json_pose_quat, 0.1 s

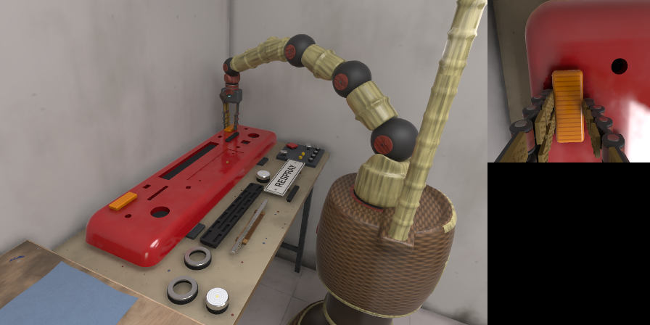R 747 -350 918, 0 0 -100, -100 0 0, 33. Base. Camera 69 958 1471, 37 -81 -46, -90 -43 3
{"arm": {"position": [0.747, -0.350, 0.918], "rotation": [0.001, -0.708, 0.706, 0.001], "gripper": 0.033}, "base": [0.000, 0.000, 0.000]}

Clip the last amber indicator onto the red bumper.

{"arm": {"position": [0.748, -0.351, 0.917], "gripper": 0.000}}
